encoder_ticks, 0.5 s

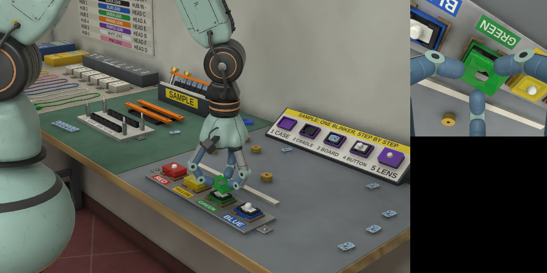R joints 37 24 125 13 25 -139, 290 -241 847, 0 0 -100, 0 100 0, 34, tips 0 -24 132, 23 12 133, -23 12 133. Torso joints 253. Base. Camera -369 -965 1327, 60 71 -36, 76 -65 0
2472,2320,3466,2193,2334,471,34,0,-24,132,23,12,133,-23,12,133,253,0,0,2048

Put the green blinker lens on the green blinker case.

2459,2323,3483,2172,2288,507,20,0,-24,132,19,11,131,-19,11,131,253,0,0,2048
